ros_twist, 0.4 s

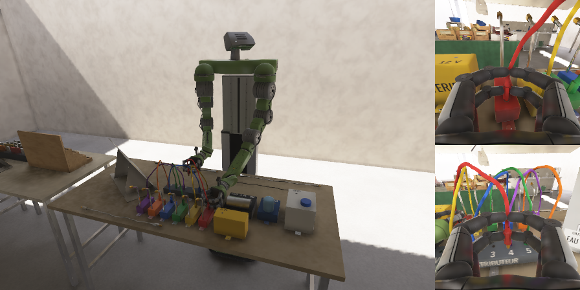R 484 -176 151, 99 -12 -5, -12 -99 0, 0, tips 19 -8 129, 18 7 129, -18 12 129, -18 -12 129. L 682 17 81, 98 -20 -5, -20 -98 0, 0, tips 18 9 130, 18 -5 130, -18 -12 130, -18 12 130. Base. Camera 1649 408 827, -88 -30 -38, -31 95 -3

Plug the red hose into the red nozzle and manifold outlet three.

right_twist: {linear: {x: 0.000, y: 0.000, z: 0.000}, angular: {x: 0.00, y: 0.00, z: 0.00}}
right_gripper: {position: 0.000}
right_thumb: {thumb_x: 0.000, thumb_y: 0.000, thumb_z: 0.000}
right_index: {index_x: 0.000, index_y: 0.000, index_z: 0.000}
right_middle: {middle_x: 0.000, middle_y: 0.000, middle_z: 0.000}
right_ring: {ring_x: 0.000, ring_y: 0.000, ring_z: 0.000}
left_twist: {linear: {x: -0.001, y: 0.002, z: -0.009}, angular: {x: 0.04, y: 0.00, z: 0.01}}
left_gripper: {position: 0.000}
left_thumb: {thumb_x: 0.000, thumb_y: 0.000, thumb_z: 0.000}
left_index: {index_x: 0.000, index_y: 0.000, index_z: 0.000}
left_middle: {middle_x: 0.000, middle_y: 0.000, middle_z: 0.000}
left_ring: {ring_x: 0.000, ring_y: 0.000, ring_z: 0.000}
cmd_vel: {linear: {x: 0.000, y: 0.000}, angular: {z: 0.000}}
